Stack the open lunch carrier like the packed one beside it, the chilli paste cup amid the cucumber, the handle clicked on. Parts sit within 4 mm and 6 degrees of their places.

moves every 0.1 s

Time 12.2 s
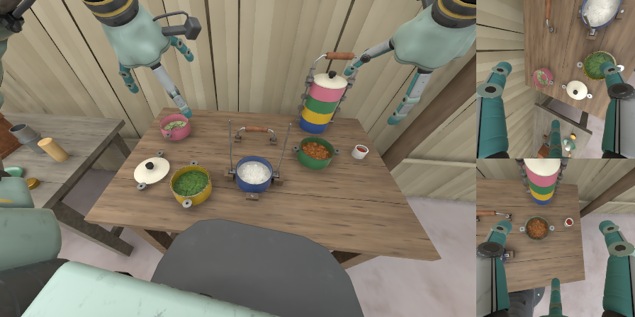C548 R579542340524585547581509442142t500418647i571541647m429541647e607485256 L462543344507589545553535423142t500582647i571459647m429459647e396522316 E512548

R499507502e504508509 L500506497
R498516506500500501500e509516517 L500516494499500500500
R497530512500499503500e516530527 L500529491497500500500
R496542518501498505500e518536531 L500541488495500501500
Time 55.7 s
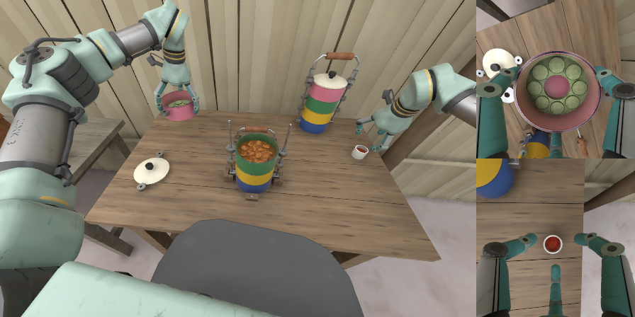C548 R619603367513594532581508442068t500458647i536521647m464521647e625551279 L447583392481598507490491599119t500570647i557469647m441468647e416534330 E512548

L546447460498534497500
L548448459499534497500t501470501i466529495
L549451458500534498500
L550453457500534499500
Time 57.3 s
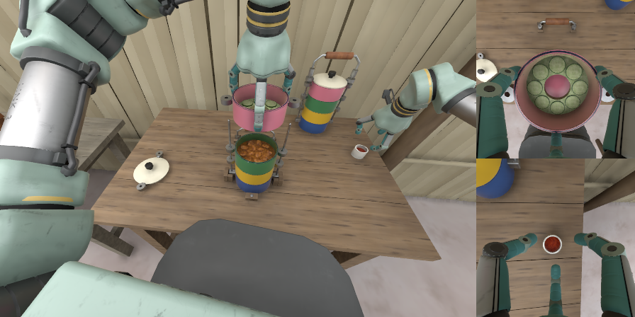C548 R619603367513594532581508442068t500458647i536521647m464521647e624551279 L512553339503597523591488539119t500571647i557470647m441468647e442514329 E512548

L502520496t501469502i467529495m530524498
L500512498
hold
hold
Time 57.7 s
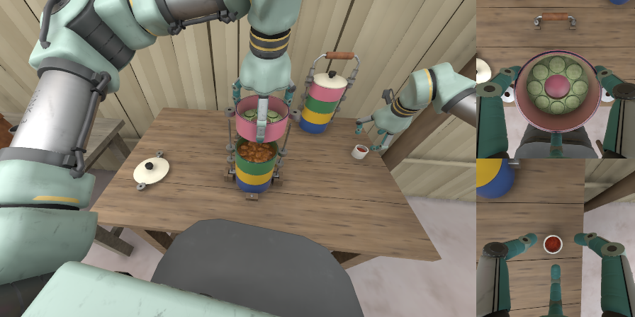C548 R619603367513594532581508442068t500458647i536521647m464521647e625551279 L513559338503597523591488539119t500571647i557470647m441468647e443517330 E512548

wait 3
L498498499
L497498500t501469501i467530495m529525498
hold
L497499500
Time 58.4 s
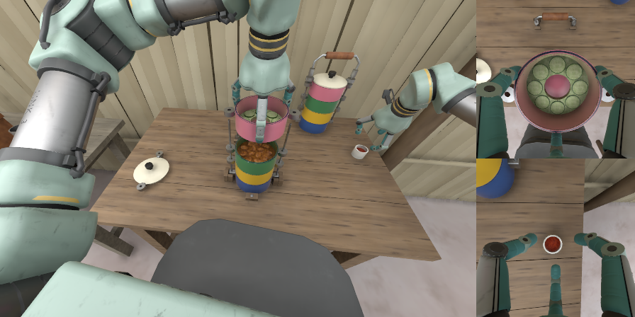C548 R619603367513594532581508442068t500458647i536521647m464521647e625551279 L512559338503597523591488539119t500571647i557470647m441469647e442518331 E512548

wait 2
Lt501469502i468530495m528524499
hold
L499499499500501500500
L498501499500501501500
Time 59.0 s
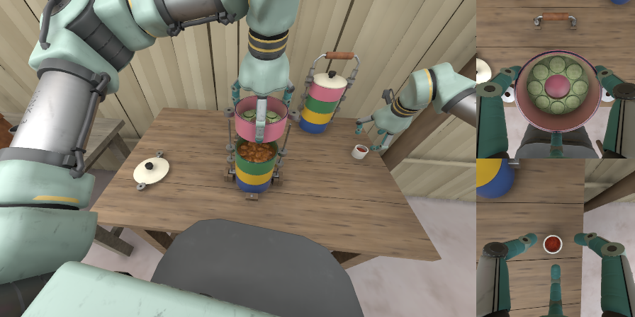C548 R619603367513594532581508442068t500458647i536521647m464521647e625551279 L512559338503597523591488539119t500571647i557470647m441469647e442518331 E512548

L498504499501501501500
L498505499
L498506498
L498505499501501500500e501509504
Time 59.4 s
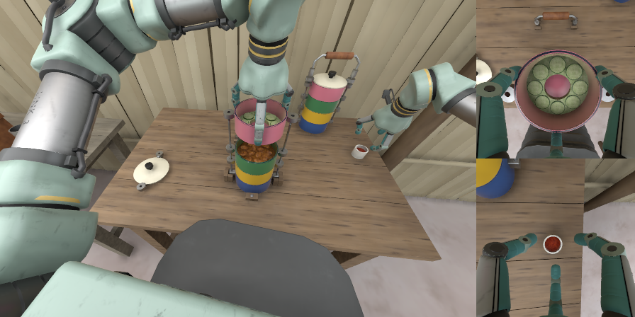C548 R619603367513594532581508442068t500458647i536521647m464521647e625551279 L512561338502597523592489538119t500571647i557470647m441469647e442519331 E512548

L498505499t501469502i469531495m527524499
L499505499
L499506499
L499505498t501469502m526524499
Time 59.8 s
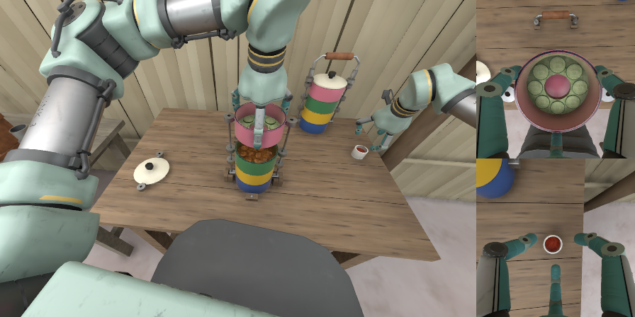C548 R619603367513594532581508442068t500458647i536521647m464521647e625551279 L512564338502597524592489537119t500571647i557471647m441469647e442522332 E512548

Lt501468502
Lt501468502
Lt501468502
Lt501468502
Lt501468502
L499499499t501468502m525525499
L499504499t501468502i469530495
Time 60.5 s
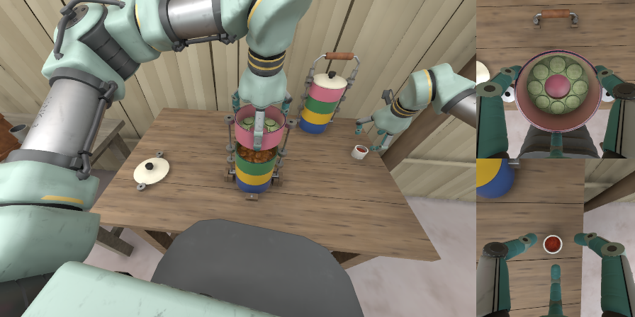C548 R619603367513594532581508442068t500458647i536521647m464521647e625551279 L512565338502597524592489537119t500571647i557471647m441469647e442522332 E512548

L499511499t501468502
L498518499t501468502
L498523499t501468502
L498523500t501468502
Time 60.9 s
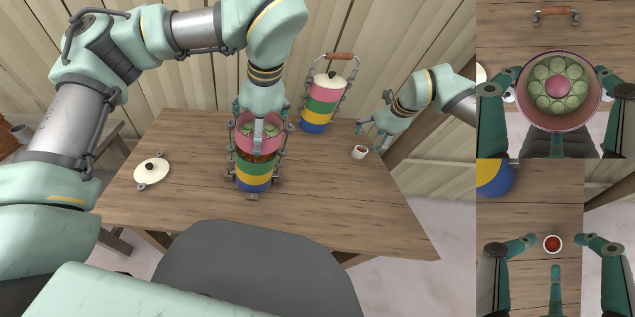C548 R619603367513594532581508442068t500458647i536521647m464521647e625551279 L512570338502597524592489537120t500572647i557471647m440469647e442526333 E512548

L499521499t501468502
L499515499t501468502
L499512499t501476502i474519498m519518500
Lt501492502i492508501m506506501
